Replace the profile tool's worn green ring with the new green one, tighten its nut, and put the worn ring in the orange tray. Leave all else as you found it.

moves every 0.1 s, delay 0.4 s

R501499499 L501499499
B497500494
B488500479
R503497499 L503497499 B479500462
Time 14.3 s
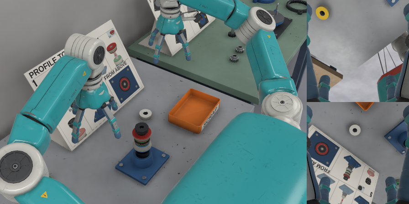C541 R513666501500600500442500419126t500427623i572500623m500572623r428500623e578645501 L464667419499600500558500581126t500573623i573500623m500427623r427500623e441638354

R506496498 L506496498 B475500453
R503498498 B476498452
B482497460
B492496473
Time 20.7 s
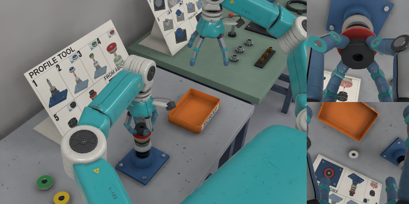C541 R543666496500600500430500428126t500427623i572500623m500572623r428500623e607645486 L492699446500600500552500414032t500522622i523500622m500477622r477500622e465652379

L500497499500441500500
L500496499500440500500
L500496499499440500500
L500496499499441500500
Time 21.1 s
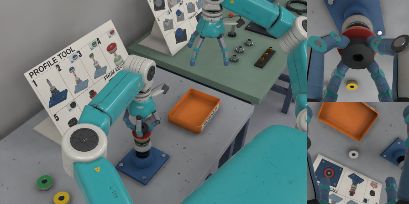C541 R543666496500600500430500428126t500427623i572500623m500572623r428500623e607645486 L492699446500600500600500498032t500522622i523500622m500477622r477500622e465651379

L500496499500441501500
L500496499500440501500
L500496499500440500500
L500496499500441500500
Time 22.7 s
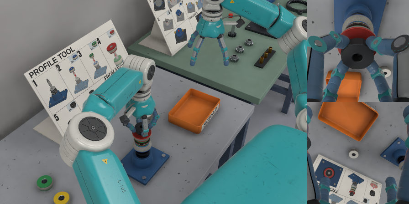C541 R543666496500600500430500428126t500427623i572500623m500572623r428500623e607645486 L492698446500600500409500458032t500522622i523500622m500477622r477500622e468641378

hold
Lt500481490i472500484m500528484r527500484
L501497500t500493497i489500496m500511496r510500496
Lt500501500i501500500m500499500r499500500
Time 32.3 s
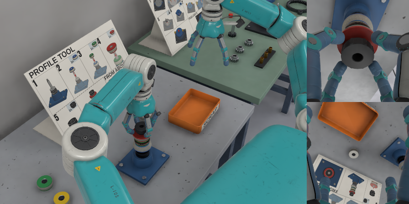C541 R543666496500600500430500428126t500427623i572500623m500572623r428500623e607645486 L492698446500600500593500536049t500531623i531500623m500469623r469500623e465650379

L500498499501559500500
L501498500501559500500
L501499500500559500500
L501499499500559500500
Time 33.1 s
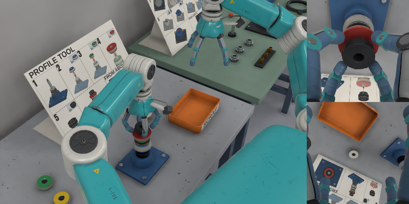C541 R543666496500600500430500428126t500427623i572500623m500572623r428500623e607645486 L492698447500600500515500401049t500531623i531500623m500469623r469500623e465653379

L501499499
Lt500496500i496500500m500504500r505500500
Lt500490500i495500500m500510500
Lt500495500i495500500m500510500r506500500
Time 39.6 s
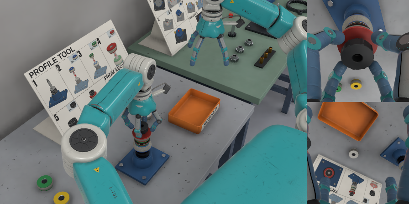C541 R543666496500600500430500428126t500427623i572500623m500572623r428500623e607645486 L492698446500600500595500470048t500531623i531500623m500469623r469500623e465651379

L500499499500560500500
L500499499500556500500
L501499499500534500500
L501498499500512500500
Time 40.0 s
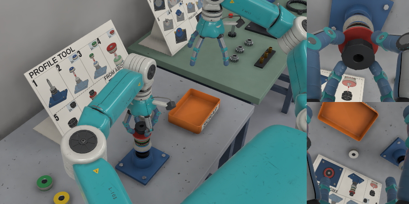C541 R543666496500600500430500428126t500427623i572500623m500572623r428500623e607645486 L492698446500600501537500407048t500531623i531500623m500469623r469500623e465652379

hold
hold
L501499500t500496500i497500500m500504500r504500500
L501499500500499500500t500490500i490500500m500510500r505500500
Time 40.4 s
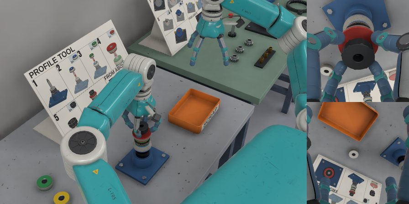C541 R543666496500600500430500428126t500427623i572500623m500572623r428500623e607645486 L492698446500600500473500404048t500531623i531500623m500469623r469500623e465653379

Lt500495500m500505500r505500500
L500498499500495501500t500495500i496500500m500505500r505500500
L501498499500475501500t500501500m500501500r505500500
L501498500500453500500t500494498i492500497m500508497r507500497
L501498500500443500500t500485493i478500490m500522490r520500491
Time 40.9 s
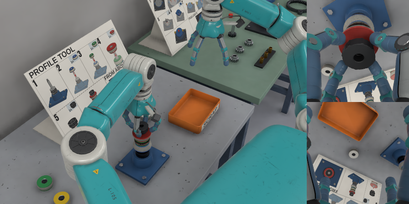C541 R543666496500600500430500428126t500427623i572500623m500572623r428500623e607645486 L492698446500600500473500404041t500527623i528500623m500472623r472500623e465653380

L501498499500441500500t500480491i474500487m500526487r525500487
L501498499500441500500t500482492m500524488r524500488
L501497499500441500500t500483492i477500488m500523488
L501497499500441500500t500484492r522500489
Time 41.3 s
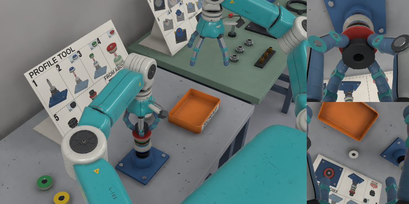C541 R543666496500600500430500428126t500427623i572500623m500572623r428500623e607645486 L492698446500600500510500401036t500525624i524500623m500476623r475500624e465652380

L501497499500441500500t500482491i475500487m500525487r525500487
L501497499500440500500t500480490i473500485m500527485r527500485
L501497498500440500500t500478488i470500482m500530482r530500483
L502497499500441500500
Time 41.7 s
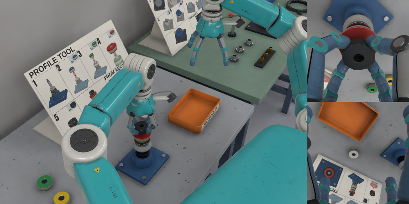C541 R543666496500600500430500428126t500427623i572500623m500572623r428500623e607645486 L492698447500600500584500445033t500523623i522500622m500477623r476500623e465651379

L502497499499441500500t500479489r529500484
L502497499500441500500i471500483
L502497499500441500500
L502497499500440500500
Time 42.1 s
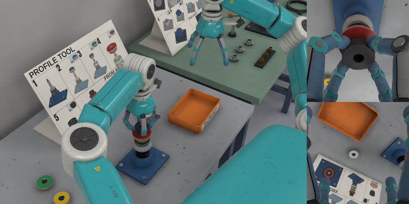C541 R543666496500600500430500428126t500427623i572500623m500572623r428500623e607645486 L492698447500600500595500532033t500523623i522500622m500477623r476500623e465650379

L502496499499440500500
L502496499500441500500
L502496500500441500500
L502496500500441500500
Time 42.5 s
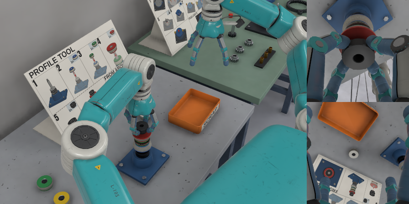C541 R543666496500600500430500428126t500427623i572500623m500572623r428500623e607645486 L491698446500600500535499594032t500523623i522500622m500477623r476500623e465648379

L502496500500441500500
L502496500500440500500
L502496500500440500500
L501496500500441500500
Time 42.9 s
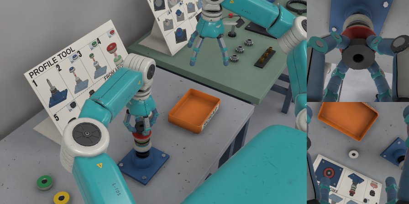C541 R543666496500600500430500428126t500427623i572500623m500572623r428500623e607645486 L492697446500600500448500585032t500523623i522500622m500477623r476500623e466646378

L501496500500441500500
L501496500500440500500
L501496500500445500500
L500496500500466500500
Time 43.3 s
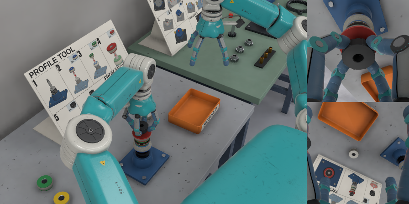C541 R543666496500600500430500428126t500427623i572500623m500572623r428500623e607645486 L492697446500600500401500512032t500523623i522500622m500477623r476500623e467643378

L500496500500488500500
Li470500482m501529483
hold
Lt500484492i477500488m501523488r523500489
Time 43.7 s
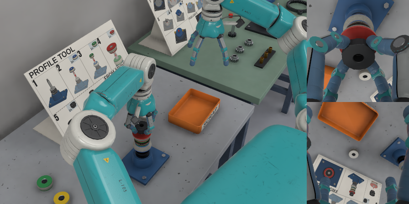C541 R543666496500600500430500428126t500427623i572500623m500572623r428500623e607645486 L492697446500600500426500432032t500523623i522500622m500477623r476500623e469640378

Lt500494498i491500497m500508497r508500497
L500497500t500501500i501500500m500499500r499500500
L500498500t500502500i502500500m500498500r498500500
L500499500501504500500t500503500i503500500m500497500r497500500
L501500499500522500500t500503500i503500500m500496500r496500500
L501500499500541500500t500505500i506500500m500495500r496500500
L501500499500550500500r497500500
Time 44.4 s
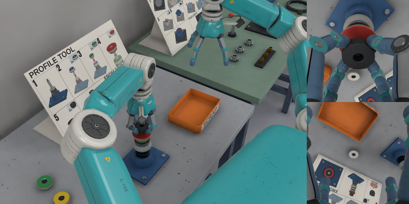C541 R543666496500600500430500428126t500427623i572500623m500572623r428500623e607645486 L492697446500600500434500425035t500525623i523500623m500476623r475500623e469639378

L500499499500552500500m500497500r498500500
L501498499501553500500i501500500
L501499499501553500500r499500500
L501499499500553500500
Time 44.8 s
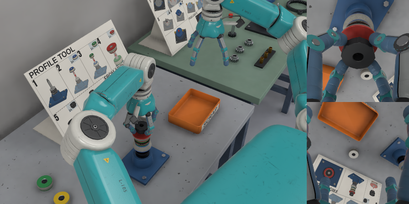C541 R543666496500600500430500428126t500427623i572500623m500572623r428500623e607645486 L492697447500600500419500442042t500528623i527500623m500473623r472500623e468641378

L501499499500553501500
L501498499500552500500
L501499499500552500500
L501499500501553500500
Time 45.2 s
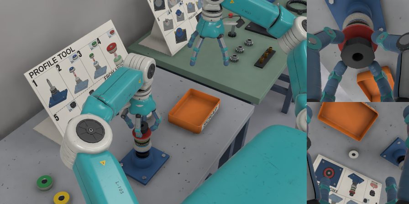C541 R543666496500600500430500428126t500427623i572500623m500572623r428500623e607645486 L492697446500600500404500527049t500531623i531500623m500469623r469500623e467643378

L501499500501553500500
L501498499500552500500
L500498499500549500500
L500498499500531500500
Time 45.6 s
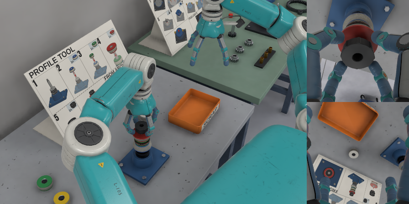C541 R543666496500600500430500428126t500427623i572500623m500572623r428500623e607645486 L492697446500600500443500582049t500531623i531500623m500469623r469500623e466646379

L501499499
hold
hold
Lt500496500i495500500m500504500r504500500
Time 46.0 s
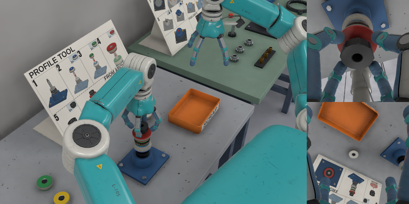C541 R543666496500600500430500428126t500427623i572500623m500572623r428500623e607645486 L492697446500600500527500596049t500531623i531500623m500469623r469500623e466648379

L500498499t500489500m500510500r510500500
Lt500494500i495500500m500505500r507500500
L500498499500496500500t500495500i494500500m500505500r505500500
L501498500500478500500t500500499i494500500m500501500r501500500
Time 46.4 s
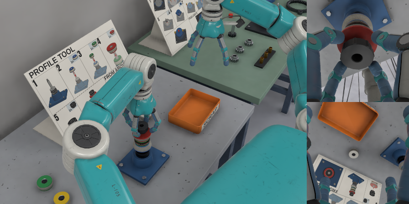C541 R543666496500600500430500428126t500427623i572500623m500572623r428500623e607645486 L492697446500600500536500593049t500531623i531500623m500469623r469500623e466648379

L500498500500459500500t500494498i494500498m500507498r507500498
L501498499500450500500t500485493i482500491m500521490r521500490
L501497499500448500500t500482492i478500488m500525487r525500487
L501497499500447500500t500484493m500523489
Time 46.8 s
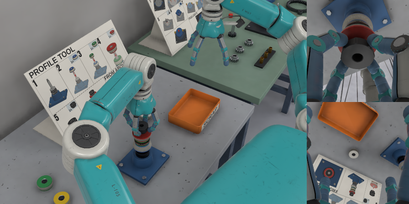C541 R543666496500600500430500428126t500427623i572500623m500572623r428500623e607645486 L492697446500600500534500594037t500525624i526500624m500475623r475500623e466648379

L501496499500447500500t500484493m500524488
L501496499500447501500t500482491i476500487m500526486r526500486
L501496499500447500500t500480490i474500485m500528484r528500484
L501496499500447500500i473500484m500529483r529500483
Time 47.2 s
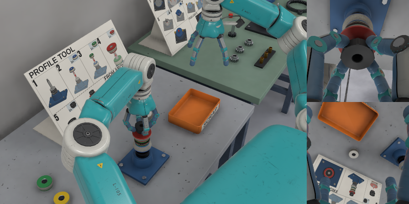C541 R543666496500600500430500428126t500427623i572500623m500572623r428500623e607645486 L492697446500600500456500590033t500523623i523500623m500476623r477500623e466646379

L501495499500447500500
L501495499500448500500i473500485m499529484
L501495499500448500500
L501495500499447500500
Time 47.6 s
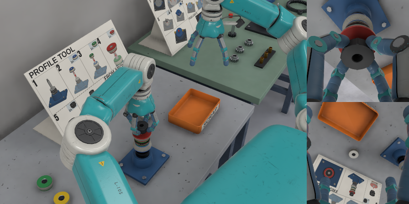C541 R543666496500600500430500428126t500427623i572500623m500572623r428500623e607645486 L492697446500600500405500531033t500522623i523500623m500476623r477500623e467644378

L501497499499451500500
L500499499500469500500
L500499499
hold
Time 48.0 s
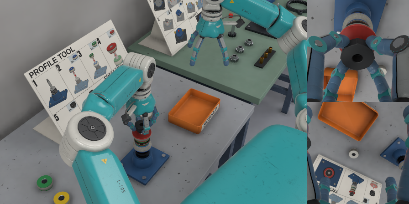C541 R543666496500600500430500428126t500427623i572500623m500572623r428500623e607645486 L492696446500600501411500454032t500522623i523500623m500477623r477500623e468641378

hold
L501489499i474500485m499528484r528500484
L500480497500502500500
L496481488500504500500m499528484
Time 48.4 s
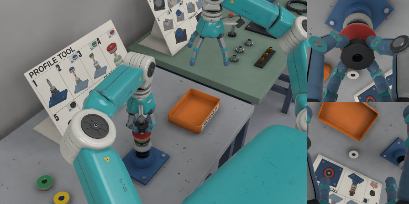C541 R543666496500600500430500428126t500427623i572500623m500572623r428500623e607645486 L492696446500600501434500425032t500522623i523500623m500477623r477500623e469639377

L491490477500507500500m499528484r529500484
L485498464500511500500m499529484
L481506455500513500500i473500485m499529484
L481519453499515500500m498529484
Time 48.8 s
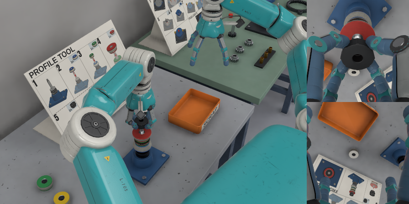C541 R543666496500600500430500428126t500427623i572500623m500572623r428500623e607645486 L492691445500600501433500426032t500522623i523500622m500477623r477500623e469637377

L483532456499516500500m498529484
L487545466500516500500m498528484
L490552475500516500500m498528484
L493555479499514500500m498528484
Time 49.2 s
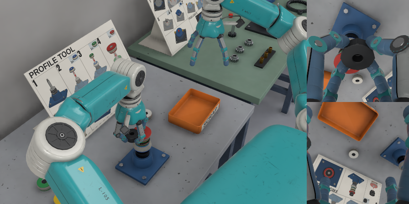C541 R543666496500600500430500428126t500427623i572500623m500572623r428500623e607645486 L484692429500600501421500438032t500522623i523500622m500477623r477500623e456633365

L494554482499512500500m498528484
L496546488500507500500m498528484
L499537494m498528484
L501525498m498528484
